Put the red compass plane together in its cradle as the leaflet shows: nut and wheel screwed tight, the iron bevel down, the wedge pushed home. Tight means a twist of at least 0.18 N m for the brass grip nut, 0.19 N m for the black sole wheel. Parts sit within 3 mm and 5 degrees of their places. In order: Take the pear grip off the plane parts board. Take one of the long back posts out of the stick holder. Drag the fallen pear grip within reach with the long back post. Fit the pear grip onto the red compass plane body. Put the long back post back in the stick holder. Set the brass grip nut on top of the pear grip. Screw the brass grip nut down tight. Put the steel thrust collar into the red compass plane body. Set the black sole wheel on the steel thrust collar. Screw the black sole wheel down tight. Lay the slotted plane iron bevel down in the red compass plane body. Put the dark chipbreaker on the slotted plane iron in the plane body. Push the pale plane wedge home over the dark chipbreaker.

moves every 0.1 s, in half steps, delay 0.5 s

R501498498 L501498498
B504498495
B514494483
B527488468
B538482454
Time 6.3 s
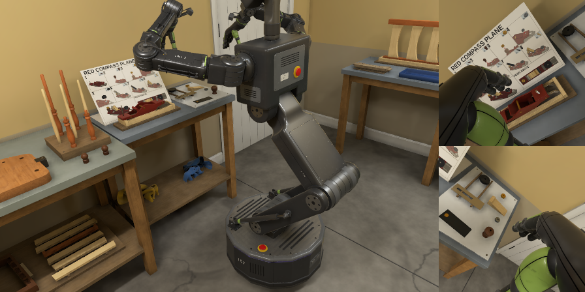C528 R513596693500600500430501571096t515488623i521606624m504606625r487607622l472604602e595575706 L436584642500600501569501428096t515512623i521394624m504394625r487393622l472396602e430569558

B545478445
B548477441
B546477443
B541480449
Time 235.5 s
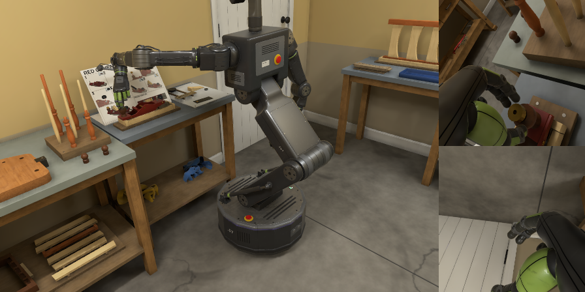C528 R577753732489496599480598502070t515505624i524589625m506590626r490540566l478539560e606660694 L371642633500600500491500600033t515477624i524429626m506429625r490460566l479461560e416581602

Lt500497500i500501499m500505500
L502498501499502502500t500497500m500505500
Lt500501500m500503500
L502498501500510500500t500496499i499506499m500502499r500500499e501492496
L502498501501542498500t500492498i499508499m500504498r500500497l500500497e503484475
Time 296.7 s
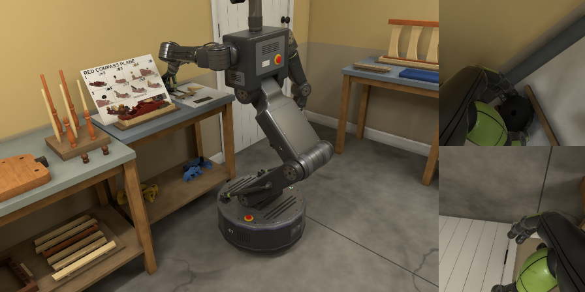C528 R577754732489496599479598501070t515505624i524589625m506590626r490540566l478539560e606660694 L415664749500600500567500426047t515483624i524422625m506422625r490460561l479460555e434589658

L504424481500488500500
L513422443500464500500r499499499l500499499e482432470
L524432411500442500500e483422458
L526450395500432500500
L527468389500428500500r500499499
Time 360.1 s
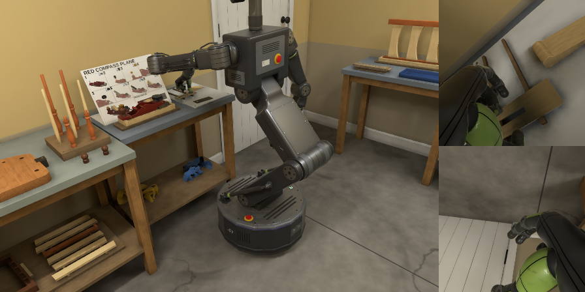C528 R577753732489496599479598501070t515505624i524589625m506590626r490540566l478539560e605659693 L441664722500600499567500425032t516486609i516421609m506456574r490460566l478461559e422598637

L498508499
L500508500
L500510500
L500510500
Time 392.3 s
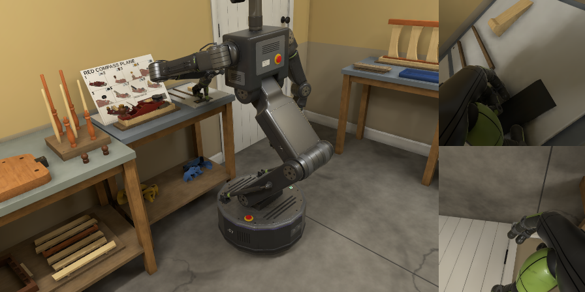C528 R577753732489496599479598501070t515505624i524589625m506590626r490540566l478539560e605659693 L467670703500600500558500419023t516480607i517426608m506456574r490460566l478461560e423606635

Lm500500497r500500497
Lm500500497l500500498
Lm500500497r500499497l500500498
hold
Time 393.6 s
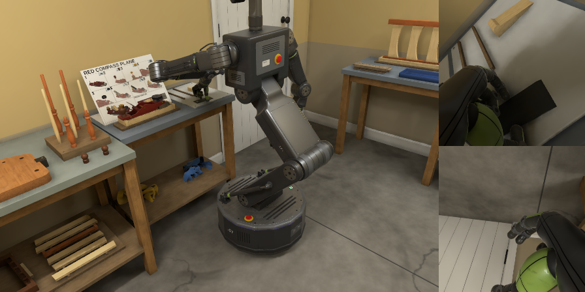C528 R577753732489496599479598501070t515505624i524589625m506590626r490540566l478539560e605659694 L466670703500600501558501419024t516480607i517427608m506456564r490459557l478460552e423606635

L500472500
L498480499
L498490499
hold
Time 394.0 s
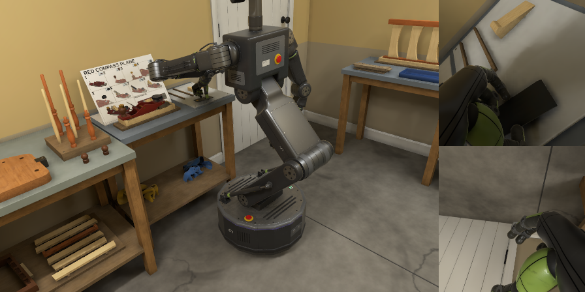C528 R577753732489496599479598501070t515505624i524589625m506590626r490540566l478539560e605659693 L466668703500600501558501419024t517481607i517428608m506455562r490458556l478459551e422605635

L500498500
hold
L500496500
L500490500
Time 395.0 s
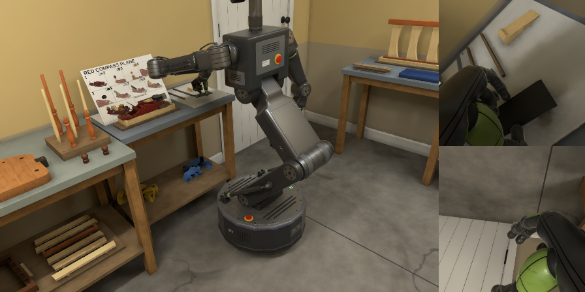C528 R577753732489496599479598501070t515505624i524589625m506590626r490540566l478539560e605659694 L466661703500600501558500419024t517481607i517428608m506455562r490457556l478458551e421601635

L431430448484494518500
L420438443483494520500e487446442
L415454437482492522500e487454432
L410470433484492523500
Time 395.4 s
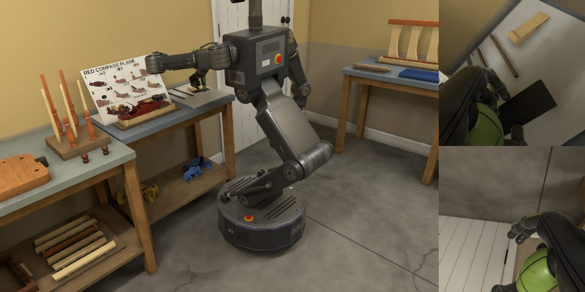C528 R577753732489496599479598501070t515505624i524589625m506590626r490540566l478539560e605659693 L463653701497600497559500419024t517481607i517428608m506455562r490457556l478458551e420595633

L408484432485494521500
L406488433486494520500
L404492431485494521500
L407494431485494521500e508498420
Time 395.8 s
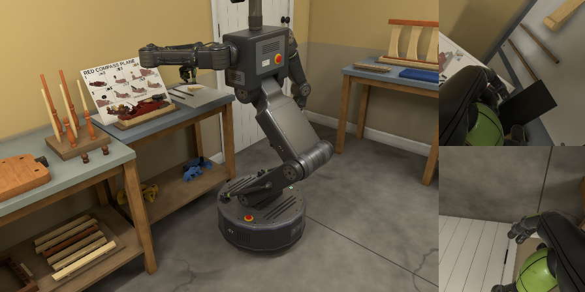C528 R577753732489496599479598502070t515505624i524589625m506590626r490540566l478539560e605659693 L448639690484598487563499422024t517481607i517428608m506455562r490457556l478458551e417584623

L407494431485494521500e513498426
L406492433487494522500e516504426
L407492434487494522500e517510431
L407494431488494521500e522512435
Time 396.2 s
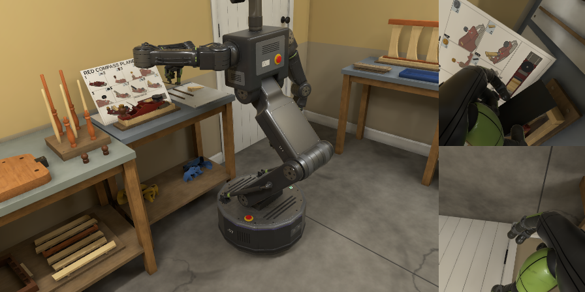C528 R577753732489496599479598502070t515505624i524589625m506590626r490540566l478539560e605659694 L427634674470592475567501426024t517481607i517428608m506455562r490457556l478458551e415581605

L410500433488494521500
L423508443490496517500
L438514456493498513500
L458524470
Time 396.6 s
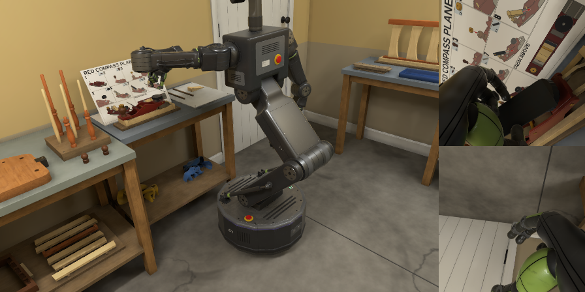C528 R577753732489496599479598502070t515505624i524589625m506590626r490540566l478539560e605659693 L403633657456582462570505429024t518481607i517428608m506455562r490457556l478458551e419582583

L474528481t499483494
L486520492
L491512496
hold
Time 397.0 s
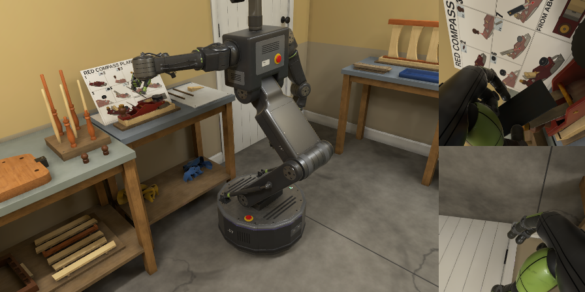C528 R577753732489496599479598502070t515505624i524589625m506590626r490540566l478539560e605659693 L384633642448572454572508431024t518481607i517428608m506455562r490457556l478458550e423585572

hold
hold
hold
hold
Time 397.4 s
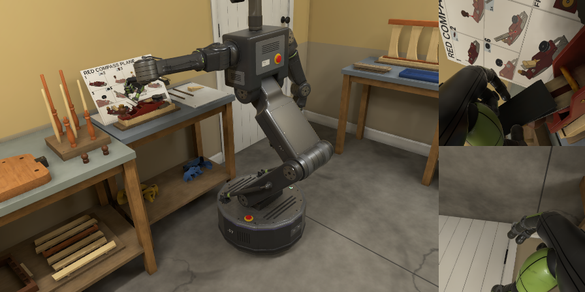C528 R577753732489496599479598502070t515505624i524589625m506590626r490540566l478539560e605659693 L379639638446570453572509431024t517480607i517428609m506455562r490457556l478458550e425586570

L502498504
hold
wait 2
L503502502
L503506502503500500500
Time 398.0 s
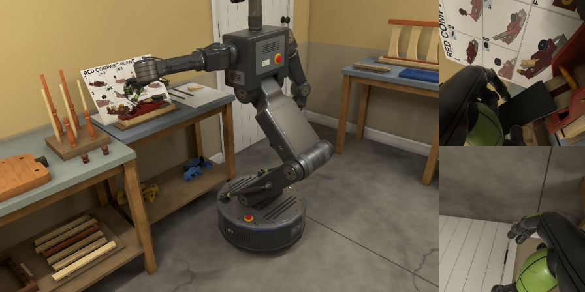C528 R577753732489496599479598502070t515505624i524589625m506590626r490540566l478539560e605659693 L378639638446571454572509431024t516480607i517428609m506455562r490457556l478458551e425586570

L503508502
L503508502504500498500
L502508504504502498500
L502506504
L505504503
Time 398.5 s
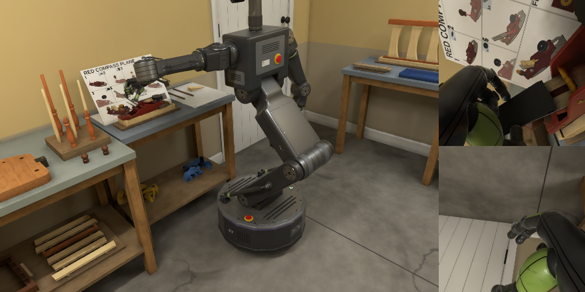C528 R577753732489496599479598502070t515505624i524589625m506590626r490540566l478539560e605659693 L379640638447571454572509431024t516480607i517428609m506455562r490457556l478458550e424586570

L505502503
L506502502
L507502500
L504502501
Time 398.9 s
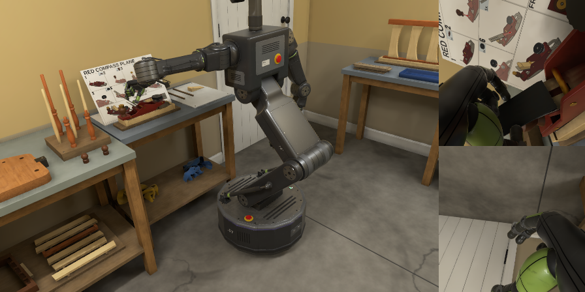C528 R577753732489496599479598502070t515505624i524589625m506590626r490540566l478539560e605659693 L379642639447573456571510431024t516480607i517428609m506455562r490457556l478458550e425587570

L503504502
L504504505498502499500
L504504508498504496500
L503504510495508494500
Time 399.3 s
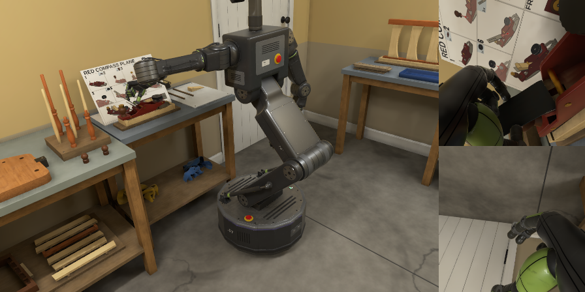C528 R577753732489496599479598502070t515505624i524589625m506590626r490540566l478539560e605659693 L380643639447573456571510431024t517480607i517427609m506455562r490457556l478458550e425587570

L500502510493508495500
L500502510493508495500
hold
L500498503498502499500
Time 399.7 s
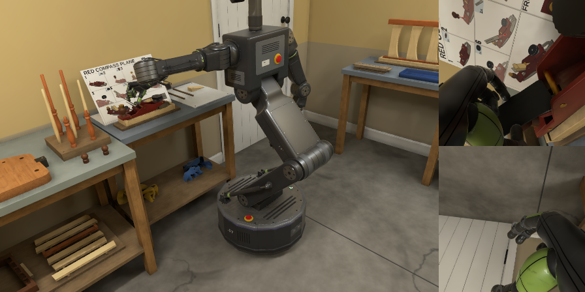C528 R577753732489496599479598502070t515505624i524589625m506590626r490540566l478539560e605659693 L381644639447573456571510430024t517480607i517427609m506455562r490457556l478458550e424587571

hold
hold
L503504507498502499500
L506510512497504498500
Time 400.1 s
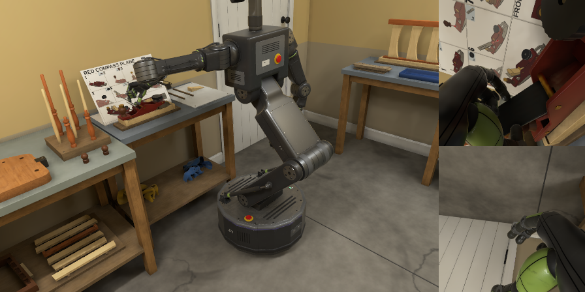C528 R577753732489496599479598502070t515505624i524589625m506590626r490540566l478539560e605659693 L381645641448573456567504426024t517480607i517427609m506455562r490457556l478458550e424587572

L514518515
L517522517501502498500
L516520516e489500519
L513516512
L510510510
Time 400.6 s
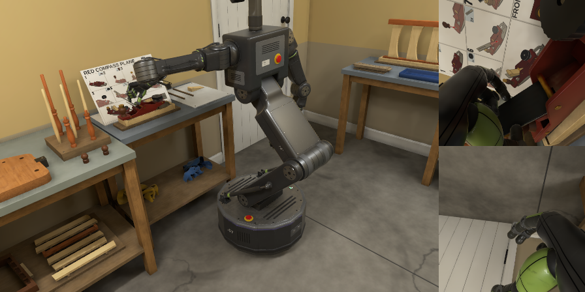C528 R577753732489496599479598502070t515505624i524589625m506590626r490540566l478539560e605659693 L381646642448573456567503425024t516480607i517427609m506455562r490457556l478458550e423587573

L507506507
hold
hold
hold
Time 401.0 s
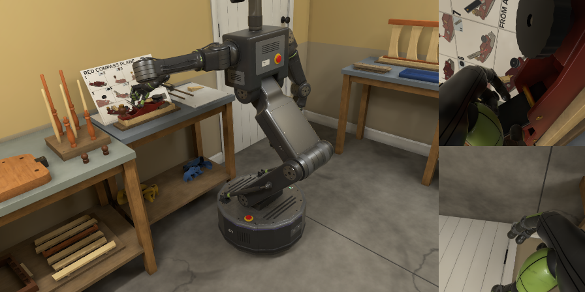C528 R577753732489496599479598502070t515505624i524589625m506590626r490540566l478539560e605659693 L384650645448574457566502425024t516480607i517427609m506455562r490457556l478458550e422587576

Lt501492498i501509497
Lt499500500i500501500
Lt500502500i500498500
Lt498504500i500495500
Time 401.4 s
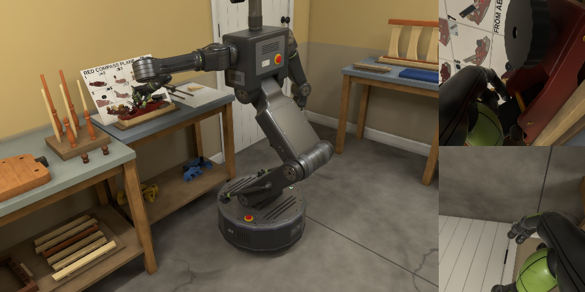C528 R577753732489496599479598502070t515505624i524589625m506590626r490540566l478539560e605659694 L385652646448574457566502425024t516480607i517427609m506455562r490457556l478458550e421588578

Lt499508503i499491502m500501503r500501502l500501501
Lt499506502m500501507r500504504l501502505
Li499497501m500502508r500501505l501502504
Lt501500500i499500500m500501507r500501503l501502506
Lt500499500m500500505r500499505
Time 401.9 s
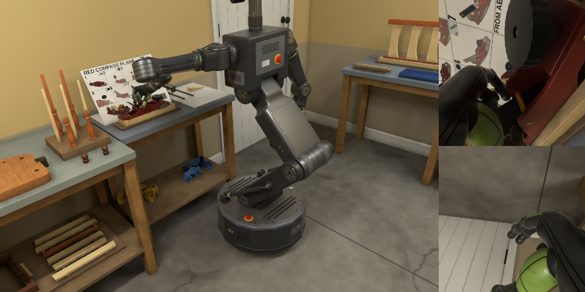C528 R577753732489496599479598502070t515505624i524589625m506590626r490540566l478539560e605659694 L385652646448574457566502425025t516481607i517427609m506455562r490457556l478458551e421588578

Ll500500504
Lm500499502l500500502
Lr500500502l500500502
Lm500500501
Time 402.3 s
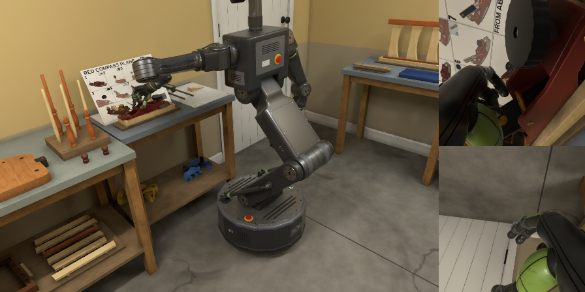C528 R577753732489496599479598502070t515505624i524589625m506590626r490540566l478539560e605659694 L385652646448574457566502425034t515488609i516419611m506457569r490459560l478460555e421588578

L505492506
L515478513r500501501
L527460524
L539442535
L544434539
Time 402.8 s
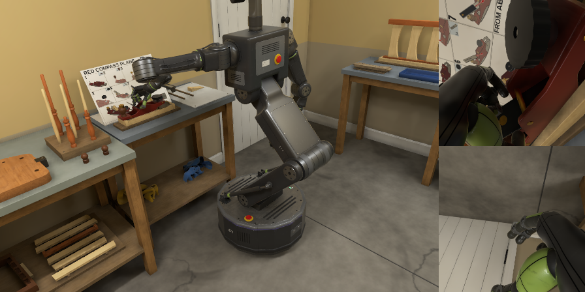C528 R577753732489496599479598502070t515505624i524589625m506590626r490540566l478539560e605659694 L385652646448574457566502425033t515487609i515420611m506456574r490459565l478461559e421588578

L540434536
L532446530e491474533
L523460523
L513476512
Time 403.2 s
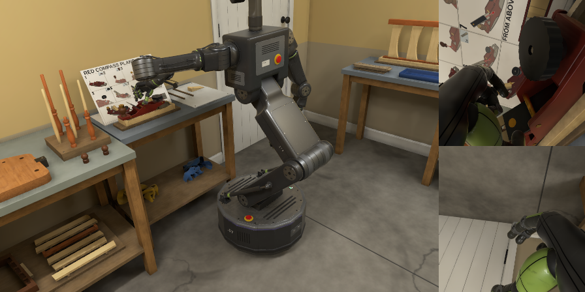C528 R577753732489496599479598502070t515505624i524589625m506590626r490540566l478539560e605659694 L389646650448574457565502424033t515487609i515420611m506457574r490460566l478461560e420587579

L505490506
hold
hold
hold
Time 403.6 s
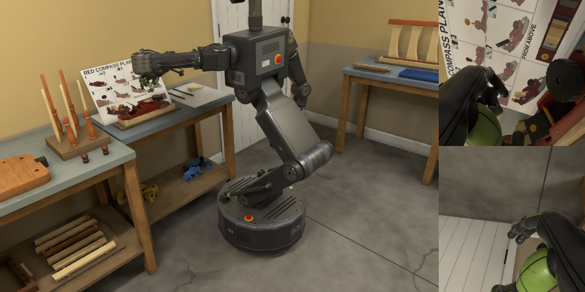C528 R577753732489496599479598502070t515505624i524589625m506590626r490540566l478539560e605659694 L397634657448574457565502424033t515487609i515420611m506457574r490460566l478461560e418582586

hold
hold
L500500500
hold
hold
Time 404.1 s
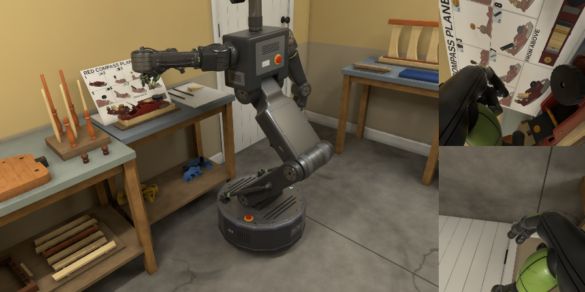C528 R577753732489496599479598502070t515505624i524589625m506590626r490540566l478539560e606659694 L398632658448574457566502425033t515487609i515420611m506457574r490460566l478461560e418581588

L500498500
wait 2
Lt501502503i500497504m500500504
Lt502508511i502489512m499498521
Lt499517514i504481513m498478542
Lt500522510i505479508m500445545
Lt500517504i505490503m501446530
Lt501510500i505498501m502458510
Lt499503499i504498500m501481500
hold
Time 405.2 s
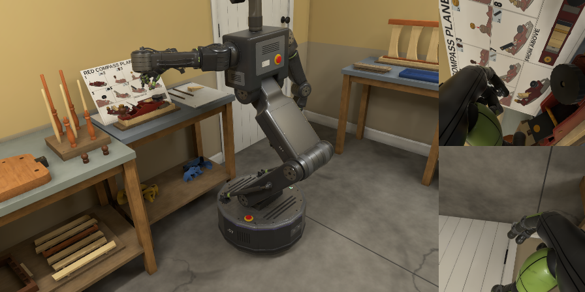C528 R577753732489496599479598502070t515505624i524589625m506590626r490540566l478539560e606659694 L398632658448574457566502424038t516489613i515415616m506457580r490460566l478461560e418581588

Lt499501500
hold
Lt500494501i500504501m500504500
L508500513501500498500t500483501i500512501m500513500
